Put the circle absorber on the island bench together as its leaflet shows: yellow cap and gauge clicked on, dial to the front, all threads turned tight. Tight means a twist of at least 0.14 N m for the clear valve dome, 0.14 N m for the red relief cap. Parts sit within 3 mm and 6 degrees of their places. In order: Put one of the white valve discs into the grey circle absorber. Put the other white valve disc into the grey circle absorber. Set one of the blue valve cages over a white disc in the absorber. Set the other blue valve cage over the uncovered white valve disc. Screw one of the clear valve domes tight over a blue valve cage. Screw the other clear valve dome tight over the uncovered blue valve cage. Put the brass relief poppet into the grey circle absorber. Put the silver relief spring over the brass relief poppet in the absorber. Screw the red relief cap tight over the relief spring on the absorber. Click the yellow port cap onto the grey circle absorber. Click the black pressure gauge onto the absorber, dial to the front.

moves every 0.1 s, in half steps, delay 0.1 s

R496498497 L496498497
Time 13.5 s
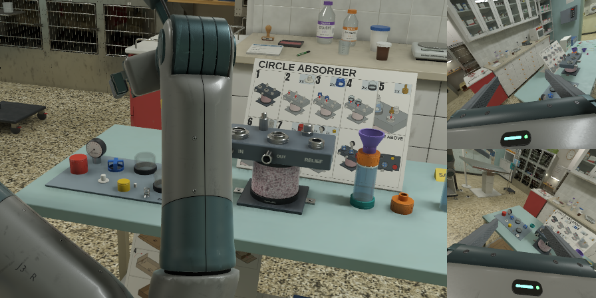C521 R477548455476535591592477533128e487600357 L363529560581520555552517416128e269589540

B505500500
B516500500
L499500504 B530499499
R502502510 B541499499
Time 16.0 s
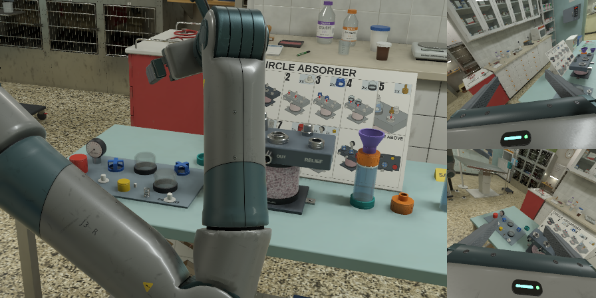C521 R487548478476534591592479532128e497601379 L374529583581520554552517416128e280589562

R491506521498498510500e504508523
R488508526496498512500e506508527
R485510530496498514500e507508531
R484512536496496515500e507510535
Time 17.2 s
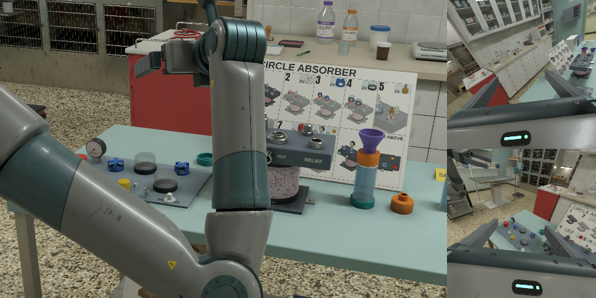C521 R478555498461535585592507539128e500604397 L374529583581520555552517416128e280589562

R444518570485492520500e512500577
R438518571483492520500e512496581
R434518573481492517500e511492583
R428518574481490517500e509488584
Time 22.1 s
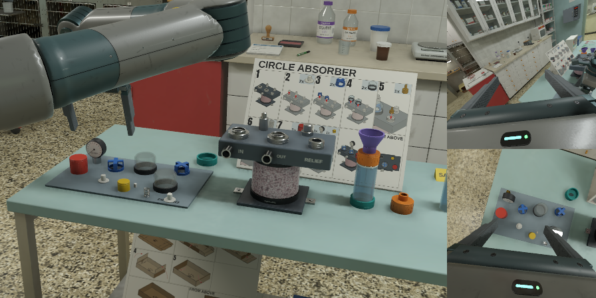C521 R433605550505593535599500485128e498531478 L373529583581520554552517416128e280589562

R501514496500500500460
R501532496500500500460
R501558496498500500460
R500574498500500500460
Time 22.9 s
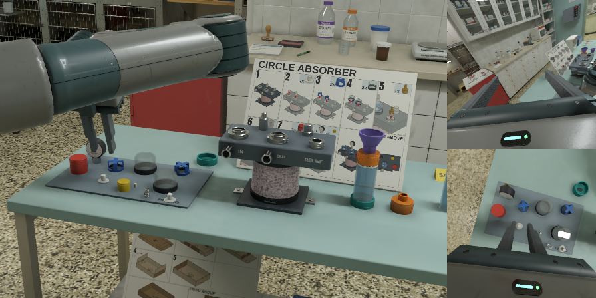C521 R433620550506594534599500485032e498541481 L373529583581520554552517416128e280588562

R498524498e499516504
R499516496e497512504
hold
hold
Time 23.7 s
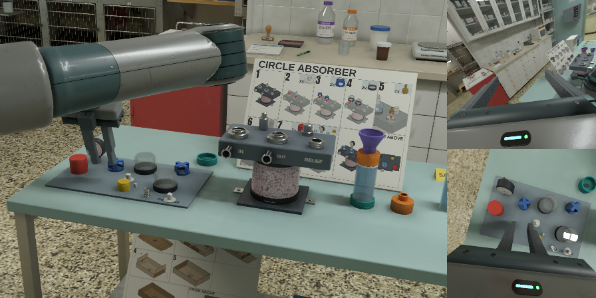C521 R433625550506594534599499485032e498544481 L373529583581520554552517416128e280589562

R509542495
R505548497
R503548496
R500540498
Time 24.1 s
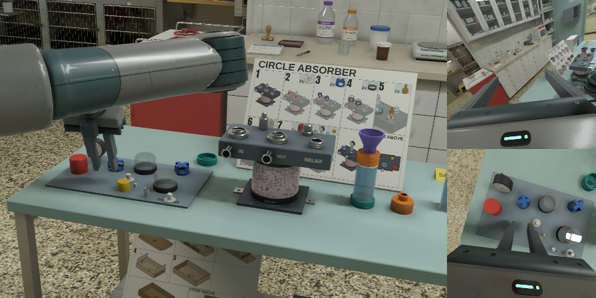C521 R434631550506594534599499485032e498549481 L373529583581520554552517416128e280589562

hold
R500512498
hold
R500500498500500500477
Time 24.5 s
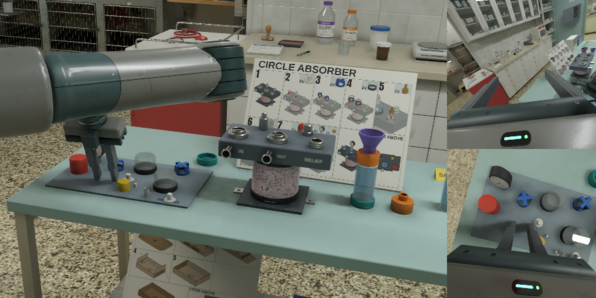C521 R434635550506594534599499485032e498551481 L373529583581520554552517416128e280589562

hold
hold
hold
hold
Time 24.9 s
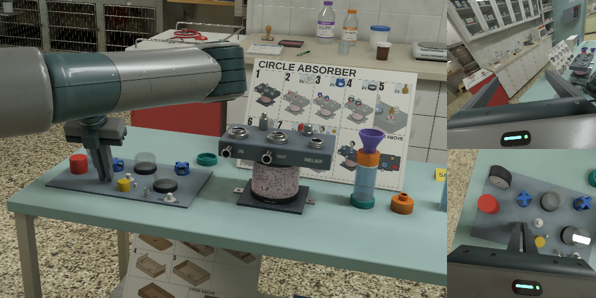C521 R434636550506594534599499485007e498551481 L373529583581520554552517416128e280589562

hold
R500484498e502488498
R504470499e502476498
R522460501502504500500
R542464503500510500525
R556472505500512500500
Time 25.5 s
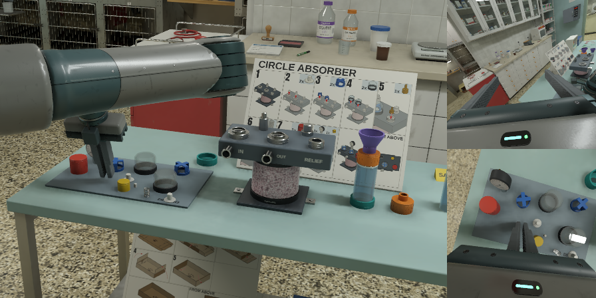C521 R435632550506594535599499484007e499547479 L373529583581520554552517416128e280589562

R560482507500514500500
R550490506
R538494504502508500500
R522496501
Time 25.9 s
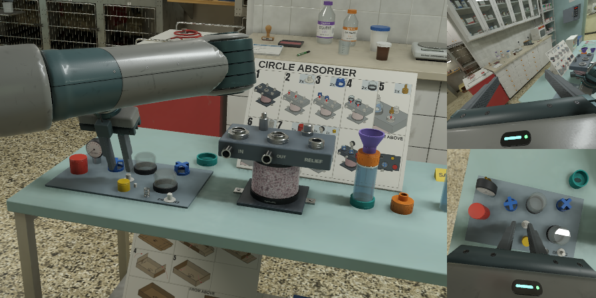C521 R444629551508594534597500477032e502546475 L374529583581520554552517416128e280589562

R512496500500504500500
R506496499
hold
hold
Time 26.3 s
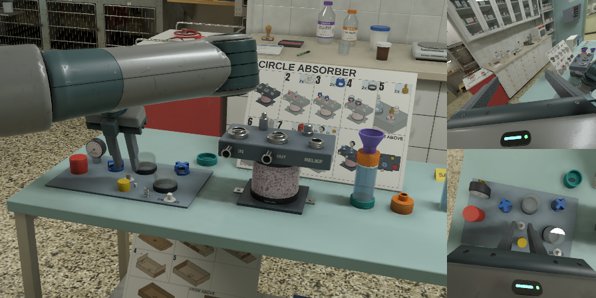C521 R446629552509594534597500476032e503546474 L373529583581520554552517416128e280589562

hold
R500508498
R500518498
R500528498
R500532498e500516502
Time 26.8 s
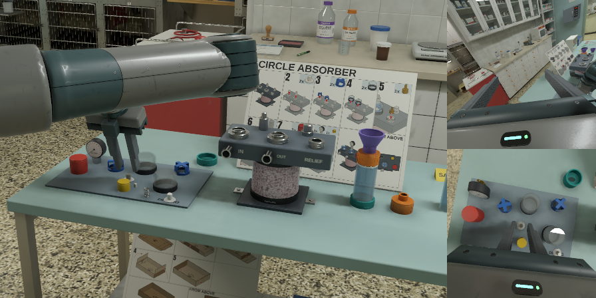C521 R446630552509594534597500475032e502548474 L373529583581520554552517416128e280589562

R500530498
R500524498
R500514498
hold
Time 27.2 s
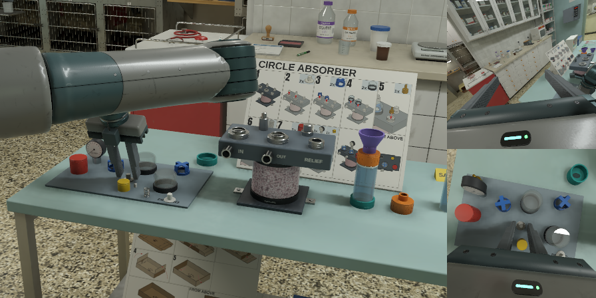C521 R447635552509594534597500475032e502550475 L373529583581520554552517416128e280589562

hold
R500500498500500500476
hold
hold
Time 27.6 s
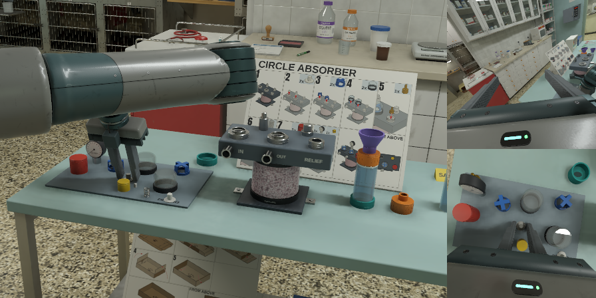C521 R447636552509594534597500475011e502550475 L373529583581520554552517416128e280589562

hold
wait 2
R498476498
R500452498
R502418498502504500500
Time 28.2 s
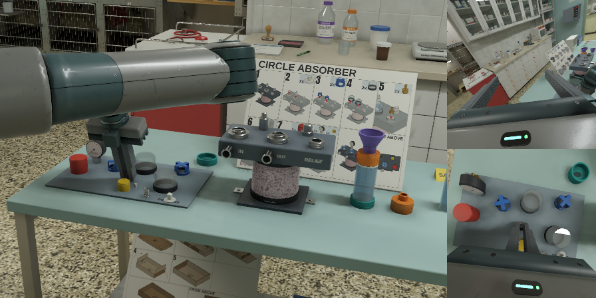C521 R447633552509594534597500475011e502549474 L374529583581520554552517416128e280589562

R509394495500510500500e503438492
R521376493500516500500e504426486
R538368488500522500500e510424473
R562374481500524500500e517428456
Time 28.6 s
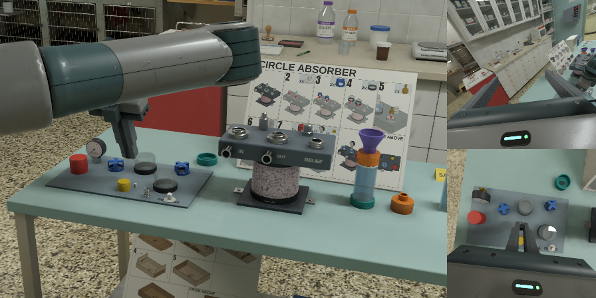C521 R450615551511594533595500468011e504538472 L373529583581520554552517416128e280589562

R583384477500524500500
R604402472500524500500
R618420468500524500500
R631440466500522500500
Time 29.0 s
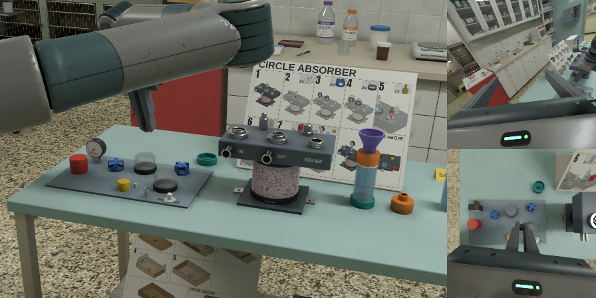C521 R464599548516594532590500456011e508530461 L373529583581520554552517416128e280589562

R637456465500522500500e531490416
R641466463500520500500
R643472464498520498500
R644474462498520498500
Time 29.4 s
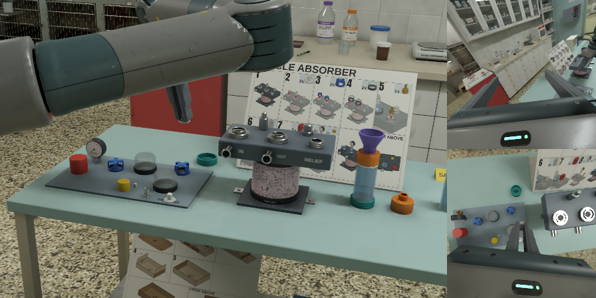C521 R487593542519594530584500446011e513529447 L374529583581520554552517416128e280589562

R642474462500520498500
R642474462500520500500
R642474462500520500500e511500445
R641474463500520498500
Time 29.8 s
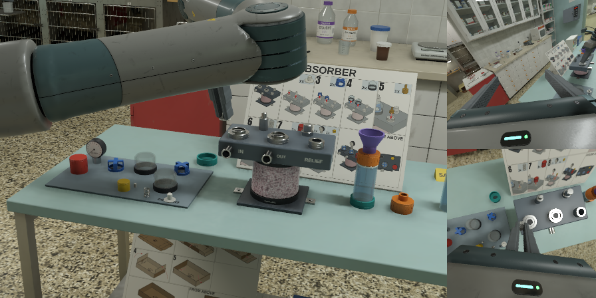C521 R510589537521594527578500437011e516530436 L374529583581520554552517416128e280589562

R637476465500520498500
R618492468500518498500
R593510474500516498500
R560526481500512498500
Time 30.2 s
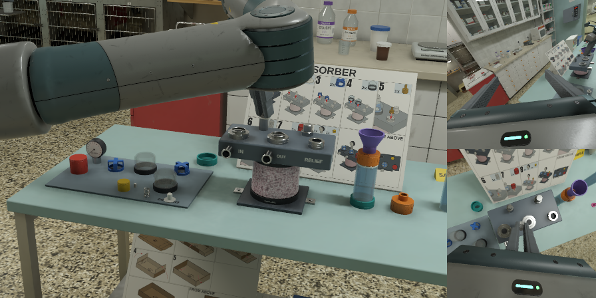C521 R530588532524594525571500430011e517531430 L374529583581520554552517416128e280589562

R530528491500508498500
R511524496
R502516498
R498508498
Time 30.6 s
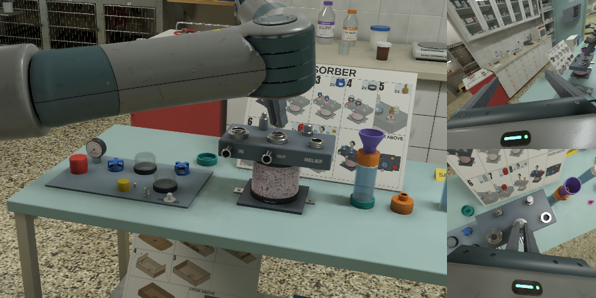C521 R534592531526594524569500427011e518533429 L374529583581520554552517416128e280589562

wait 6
R496496499
hold
hold
hold
hold
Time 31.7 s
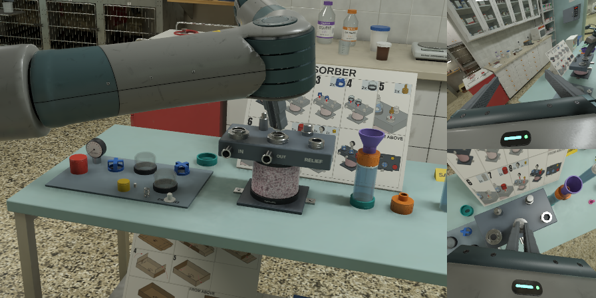C521 R534592531526594524569500427011e518533429 L374529583581520554552517416128e280589562

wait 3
R498502500
R498508502
R496514501
R496516501
R496516499
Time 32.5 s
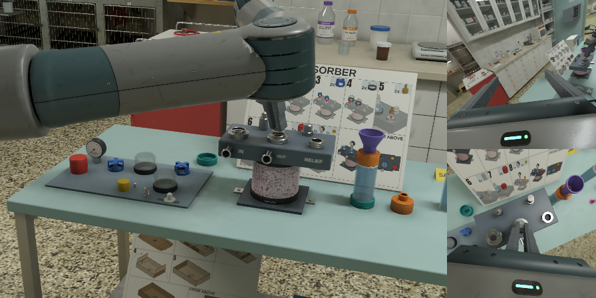C521 R533594531526594524569500427011e518534430 L374529583581520554552517416128e280589562

R498516498
hold
hold
hold
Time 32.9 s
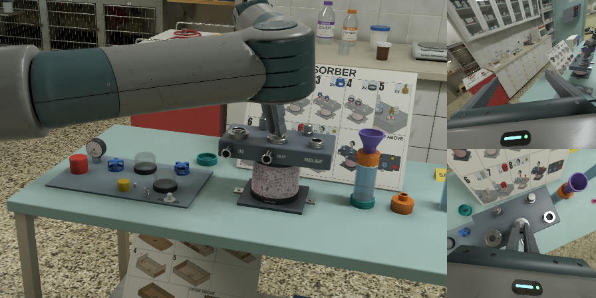C521 R533596531526594524569500427011e518535430 L374529583581520554552517416128e280589562

R498500500500500500513
hold
hold
hold
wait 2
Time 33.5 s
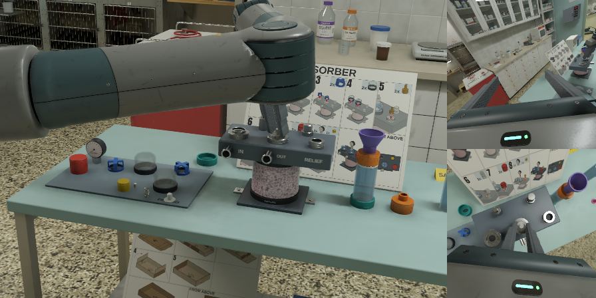C521 R534596531526594524569500427023e518535430 L374529583581520554552517416128e280589562

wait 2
R496482499
R492462499500498500509
R468444497500494500500
R438444494500490500500e496472499
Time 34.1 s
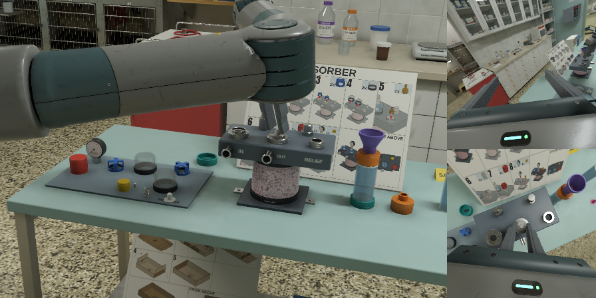C521 R532592531525594524569500428032e518534430 L374529583581520554552517416128e280589562

R406466491500488500500
R384494490500488500500
R372516488498486502500
R366528487498486502500
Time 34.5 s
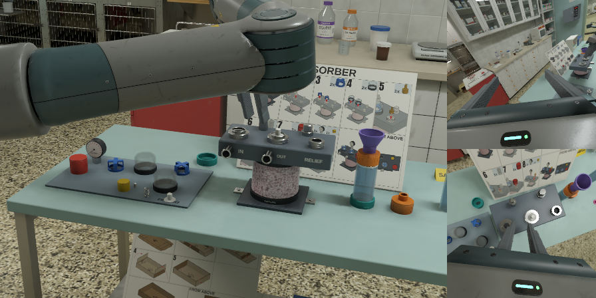C521 R516589530524594526574499433032e517531429 L374529583581520554552517416128e280589563

R364530487498486502500
R364532487500486502500e495500534
R368540487500486502500e494502540
R374554488500486502500e493508545
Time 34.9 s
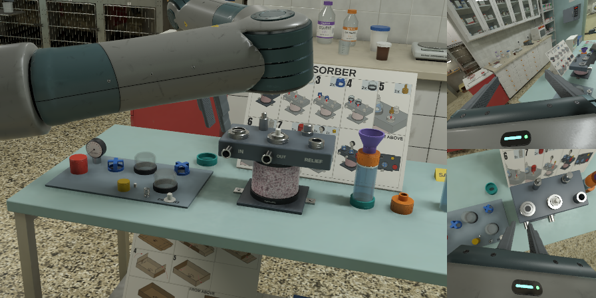C521 R495595528522594527579499439032e517531433 L374529583581520554552517416128e280589562

R384572488498486502500
R398588490498484502500
R420602492500484502500
R440610495500484502500
